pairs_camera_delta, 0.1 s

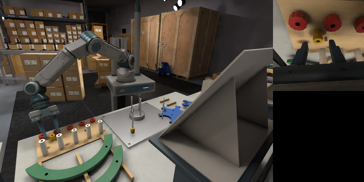R -405 199 652, 35 94 -1, 68 -25 69, 44. Base. Camera 470, 2 -93 -36

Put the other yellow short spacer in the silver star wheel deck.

position x=+0 y=+17 z=+7 rotation rx=-0.4 ry=+0.1 rz=-0.2 | base forward=+0 left=+0 turn_left=+0.0
